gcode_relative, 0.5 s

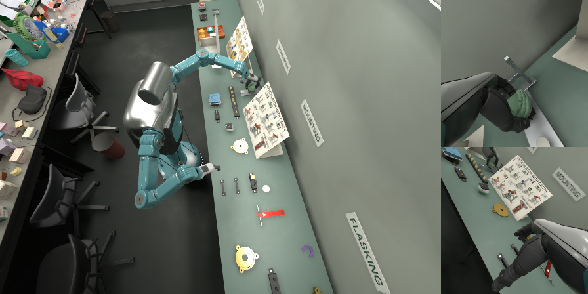R 418 -362 169, 0 0 -100, 82 57 0, 96, tips 15 -12 123, 21 106 124, 4 106 125. L 670 405 57, -1 0 -100, -97 -24 1, 52, tips 15 -11 124, 21 -77 125, 4 -79 125. Base. Camera 546 -679 1168, -7 44 -90, 100 8 -3

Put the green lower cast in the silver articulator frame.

T2 G91 G1 X-3.8 Y-1.6 Z-7.7 A-0.9 B0.1 C0.0 S37.3
